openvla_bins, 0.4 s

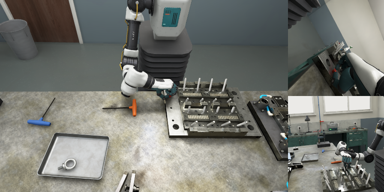R 134 7 878, 44 76 48, 88 -46 -7, 1, tips 18 34 105, 19 57 108, 7 44 69, -10 41 61, -21 40 55. Camera 686, 5 -66 -75

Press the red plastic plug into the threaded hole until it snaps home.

128 128 128 122 130 126 0 128 128 128 128 128 128 128 128 128 128 128 128 128 128 128
